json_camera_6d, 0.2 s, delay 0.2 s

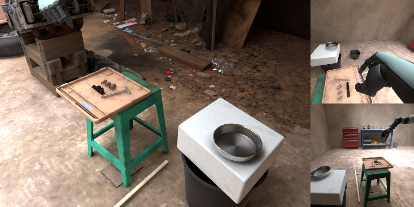R -314 -296 919, 42 68 60, 12 62 -78, 15, tips 15 25 124, 22 67 126, 5 43 74, -11 41 66, -27 38 60. Base. Camera 996, 0 -80 -59
{"arm": {"position": [-0.314, -0.296, 0.919], "rotation": [0.899, -0.400, -0.177, 0.122, 0.618, -0.776], "gripper": 0.015, "thumb": [0.015, 0.025, 0.124], "index": [0.022, 0.067, 0.126], "middle": [0.005, 0.043, 0.074], "ring": [-0.011, 0.041, 0.066], "little": [-0.027, 0.038, 0.060]}, "base": [0.000, 0.000, 0.000]}

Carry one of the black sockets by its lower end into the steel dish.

{"arm": {"position": [-0.314, -0.296, 0.919], "rotation": [0.900, -0.399, -0.177, 0.121, 0.617, -0.777], "gripper": 0.016, "thumb": [0.014, 0.025, 0.124], "index": [0.022, 0.067, 0.126], "middle": [0.005, 0.043, 0.074], "ring": [-0.011, 0.041, 0.066], "little": [-0.027, 0.038, 0.060]}, "base": [-0.015, 0.080, -0.242]}
